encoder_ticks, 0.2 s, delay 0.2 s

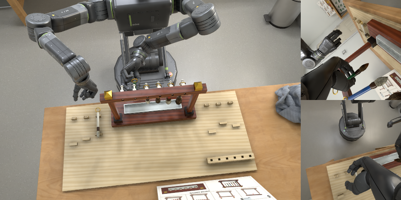R joints 138 45 -109 86 109 -100 -91, 547 -325 170, 38 -53 -75, -50 57 -65, 23, tips 15 28 124, 24 66 125, 6 66 125, -10 40 66, -21 39 60. L joints 136 5 -116 119 13 -79 34, 553 -79 203, 97 23 0, -23 97 0, 7, tips 16 -38 123, 22 -61 125, 3 -60 123, -10 -40 66, -21 -39 59. Torso joints 131. Base. Camera 1009 -52 1090, -41 3 -91, 11 99 -2
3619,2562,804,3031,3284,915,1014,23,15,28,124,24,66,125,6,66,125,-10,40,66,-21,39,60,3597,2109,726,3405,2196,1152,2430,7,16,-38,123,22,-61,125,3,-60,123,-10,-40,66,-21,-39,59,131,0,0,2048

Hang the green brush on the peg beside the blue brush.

3615,2561,802,3031,3283,918,1014,23,15,28,124,23,65,125,6,65,125,-10,40,66,-21,38,60,3573,2152,739,3405,2177,1215,2366,0,16,-50,119,21,-56,123,4,-54,121,-10,-40,66,-21,-39,60,132,0,0,2048
